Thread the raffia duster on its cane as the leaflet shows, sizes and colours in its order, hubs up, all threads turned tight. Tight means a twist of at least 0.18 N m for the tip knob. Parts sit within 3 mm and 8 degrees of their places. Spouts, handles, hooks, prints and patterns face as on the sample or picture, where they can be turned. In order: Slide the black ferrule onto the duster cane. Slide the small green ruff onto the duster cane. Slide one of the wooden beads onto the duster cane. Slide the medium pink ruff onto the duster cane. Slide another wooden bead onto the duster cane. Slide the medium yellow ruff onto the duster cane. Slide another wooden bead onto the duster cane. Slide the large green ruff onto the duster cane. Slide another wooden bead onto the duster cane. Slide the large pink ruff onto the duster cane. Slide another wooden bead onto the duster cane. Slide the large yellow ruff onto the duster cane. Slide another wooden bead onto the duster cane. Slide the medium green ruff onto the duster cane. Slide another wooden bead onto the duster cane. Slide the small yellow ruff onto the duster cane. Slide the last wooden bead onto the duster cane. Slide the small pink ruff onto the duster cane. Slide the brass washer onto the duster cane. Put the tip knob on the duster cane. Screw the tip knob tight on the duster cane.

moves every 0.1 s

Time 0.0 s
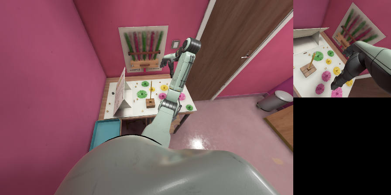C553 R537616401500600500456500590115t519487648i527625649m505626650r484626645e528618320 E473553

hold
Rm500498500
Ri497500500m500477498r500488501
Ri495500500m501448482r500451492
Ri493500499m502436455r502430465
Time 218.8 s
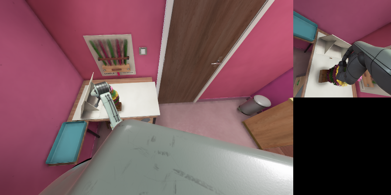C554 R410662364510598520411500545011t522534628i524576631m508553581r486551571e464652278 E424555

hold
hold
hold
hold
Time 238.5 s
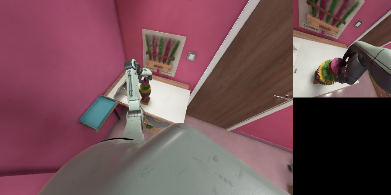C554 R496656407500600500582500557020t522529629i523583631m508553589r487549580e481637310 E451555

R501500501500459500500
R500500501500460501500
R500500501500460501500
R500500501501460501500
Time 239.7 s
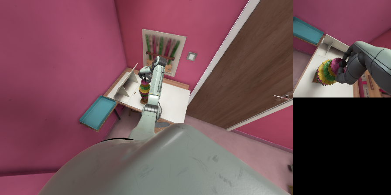C554 R495656409501600501417500556020t522529629i523583631m508553589r487549580e504630315 E451555

R499499501499464501500
R499499500499468500500
R498499499500471500500
R498500499500473500500t500502500i500497500
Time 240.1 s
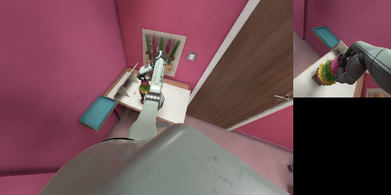C554 R495656409500600500401500511020t522529629i523583631m508553589r487549580e507615326 E451555

R499499500500476500500t500505500i501495500
R500499500500479500500i501495500
R500499499500486500500i501495500
Rt500502500i500496500
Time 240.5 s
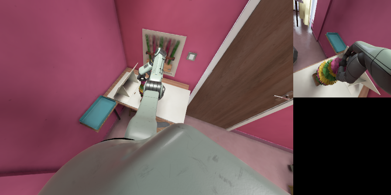C554 R494656408500600500401500485012t522534629i524577631m508553589r487549580e507600334 E451555

R500500500500506500500
R500500500500515500500t500499499i500499499
R501500500500520500500t501502498i501496498m500500498r500500498
R501500500500523500500t501505497i501494497m500499496r500500496
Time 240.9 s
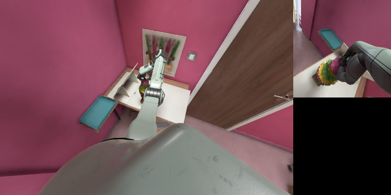C554 R495656409500600500400500508011t522534628i524575630m508553588r487549578e507609330 E451555

R501500500500526500500t501506498
R500500499500527500500t500506498i501492497m500500496r500500497
R500500499500531500500t500506498m500500496r500500497
R501500499500535500500m500500496r500500497
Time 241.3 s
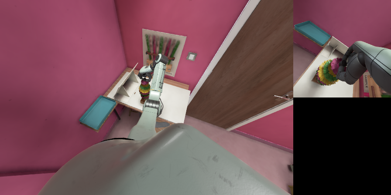C554 R495656409500600500411500545010t522535628i524575630m508552584r487549575e506624320 E451555

R501500499500537500500m500500496r500500497
R500500499500539500500m500500496r500501497
R500500499500540500500
R501500499500540499500m500501497r500501497
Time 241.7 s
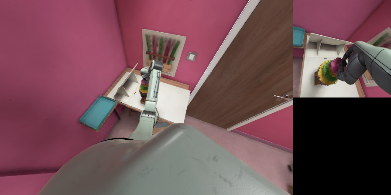C554 R496656408499600500459500591010t522535628i524575631m508552578r487550571e500637309 E451555

R500500499500540499500
R500501499500540499500
R500501499500540499500m500501499r500501498
R500500499499540499500
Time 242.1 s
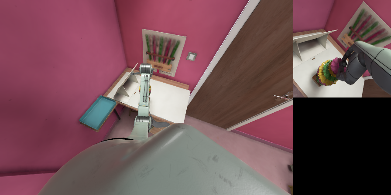C554 R496656408500600501511499599010t522535628i524575631m508554577r487550568e492643303 E451555

R500500499499540500500
R499501499499540499500
R499501499499540499500
R499501499499541499500
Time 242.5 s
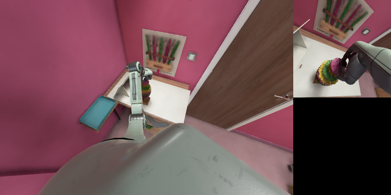C554 R496656408499600501573500569010t522535628i524575630m508554576r487551567e484640306 E451555

R498501499498542499500
R498501499498542500500
R498500500499539500500
R498500499499533500500
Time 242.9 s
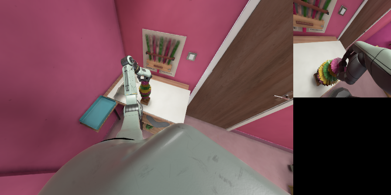C554 R495656407500600501599500515010t523535629i524575630m508554576r487551567e477630316 E451555

R499500499498526500500
R500500499498514500500
hold
R499500499500500500500
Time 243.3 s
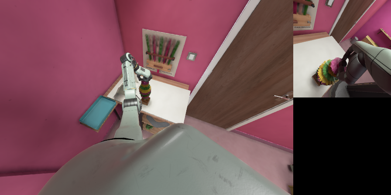C554 R495656407500600500600500497010t523535628i524575630m508554576r487551567e476623322 E451555

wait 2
R500500500
Rt500503498i501495498
R500500500t500501500i500499500
Rt500499500i500501500
hold
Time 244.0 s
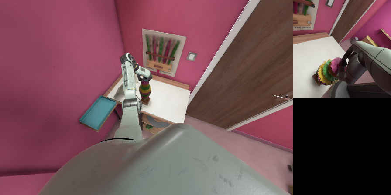C554 R495656407500600500600500497012t522535629i523577631m508554576r487551567e476623322 E451555

Rt500498500i500501500
Ri500501500
R500500500t500495500i499504500
Rt500495500i499506500m500499505r500498505
Rt500497500m500498509r500499506
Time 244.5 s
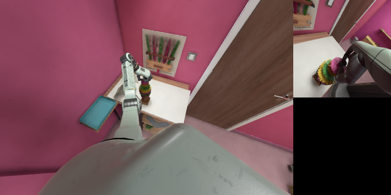C554 R495656407500600500600500497019t522529629i523582631m508553579r487550570e476623322 E451555

Rm500498509r500499506
R500500500500496500500t500501500m500500507r500499507
R500500500500486500500m500500505r500499506
R501500500500476500500
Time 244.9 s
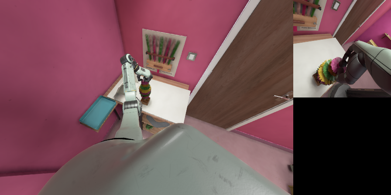C554 R495656407500600500599500512019t522529629i523583631m508552589r487549578e476626320 E451555

R501499500500467500500r500500502
R501499500500461500500
R502500500500459500500
R501501501501458501500
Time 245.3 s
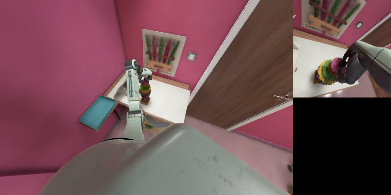C554 R496656407501600499576500566019t522530629i523583631m508552589r487549579e481637310 E451555

R501501502501459501500
R501500501500460500500
R500500501500460501500
R499500501500460501500
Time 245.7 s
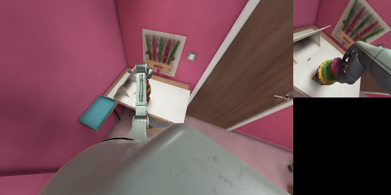C554 R496656408501600500523500597019t522530629i523583631m508552589r487549579e489642304 E451555

R500500501500460501500
R500500502500460501500
R500500502500460502500
R499500501500460502500
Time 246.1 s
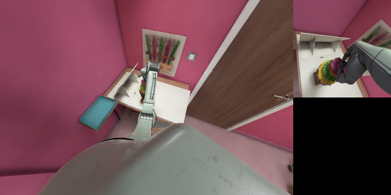C554 R495656409501600500462500593019t522530629i523583631m508552589r487549579e497639306 E451555

R499500500500460501500
R499499501500460501500
R499499501499461501500
R499500500499462501500
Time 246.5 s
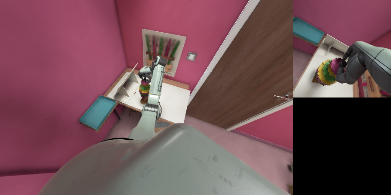C554 R495656409501600501416500554019t522530629i523583631m508552589r487549579e504629316 E451555

R499500500499465501500
R499499500499469501500
R499498499500472500500
R499499499500474500500t500503500i501497500
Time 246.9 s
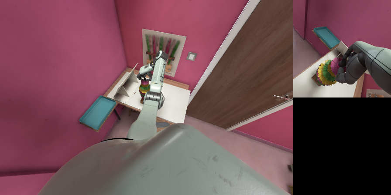C554 R495656409500600500401500515019t522530629i523583631m508552589r487549579e507614327 E451555

R499500500500477500500t500505500i501495500
R499499500500480500500i501495500
R499499499500487500500i500495500
R500499500i500496500
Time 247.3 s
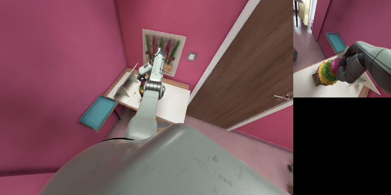C554 R494656409499600500401499485012t522534629i524578631m508552589r487549579e507600334 E451555

R501500500500505499500t500502500
R501500500500514499500t500499499i500498499
R500500499500519500500t501502498i501496498m500500497r500500497
R500500499500523500500t501505497i501494496m500500496
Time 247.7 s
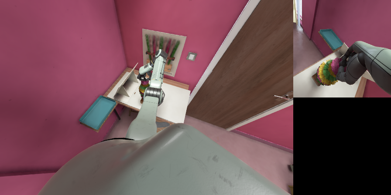C554 R494656409500600500400500507010t522534628i524575630m508552588r487549578e507609330 E451555

R501500500500526500500i501495497r500500496
R501500500500527501500t500507498i501492497m500500496r500500497
R501499500500530500500m500500496r500500497
R501500499500534500500m500500496r500500497
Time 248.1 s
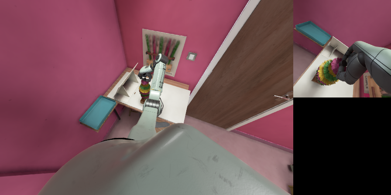C554 R495656409500600500413500550009t522535629i524575631m508552582r487549574e506624320 E451555

R500500499500537500500m500500496r500501497
R500500499500539500500
R500500499500540499500m500500496r500501497
R501500499500540499500
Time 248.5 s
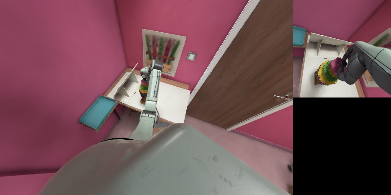C554 R495656409500600500457500590009t522535629i524575631m508552578r487550570e501637309 E451555

R500500499500540499500m500501498r500501497
R500500499500540499500
R500501499500540499500m500502499r500501498
R500500499500540500500
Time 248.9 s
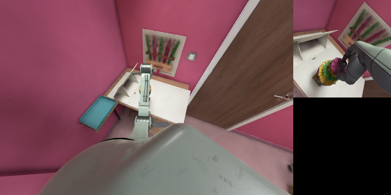C554 R496656408499600501517499598010t522535629i524575631m508554576r487551567e492642303 E451555

R500500498499540500500
R500501499499540499500
R499501499499541499500
R498500499498542499500
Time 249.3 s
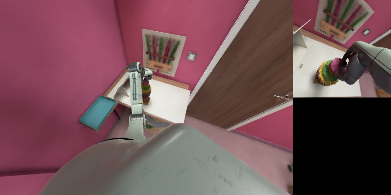C554 R496656408499600501572500569011t522535629i524575631m508554576r487551567e484641306 E451555

R498500499498542499500
R498501499498541499500
R499500499499539500500
R499500499499534500500
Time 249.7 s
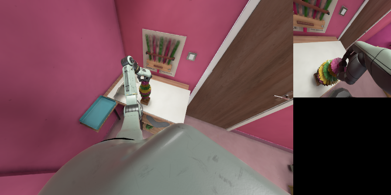C554 R496656407500600501599500516011t522535629i524575631m508554576r487551567e477630316 E451555

R499500499498527500500
R499500499499515500500
hold
R499500499499500500500
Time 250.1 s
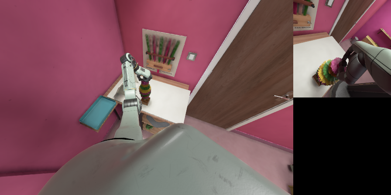C554 R495656407500600500600500497010t522535629i524575631m508554576r487551567e476623321 E451555

hold
hold
R500500501
hold
